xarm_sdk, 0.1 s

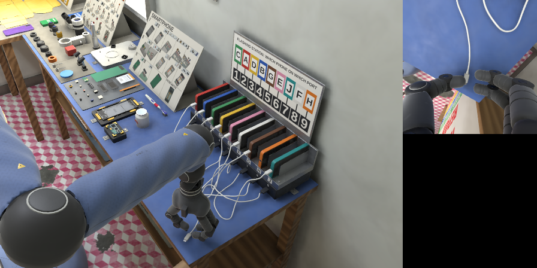R 490 -658 28, -1 -3 -100, 50 -86 2, 16, tips 0 -20 158, 15 18 160, -15 19 160. Base. Camera 107 -1206 1001, 45 60 -66, 81 -59 1
arm.set_servo_cartesian([490.1, -657.8, 28.0, 178.8, 1.5, 30.3])
arm.set_gripper_position(90)
arm.move_thumb(0.0, -20.1, 158.3)
arm.move_index(15.2, 18.4, 160.2)
arm.move_middle(-15.2, 18.7, 160.0)
base.move(0.0, 0.0, 0.0)

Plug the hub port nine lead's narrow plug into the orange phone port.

arm.set_servo_cartesian([488.9, -658.4, 26.7, 178.9, 1.5, 29.8])
arm.set_gripper_position(89)
arm.move_thumb(0.0, -20.2, 158.4)
arm.move_index(15.2, 19.1, 159.4)
arm.move_middle(-15.2, 18.3, 159.8)
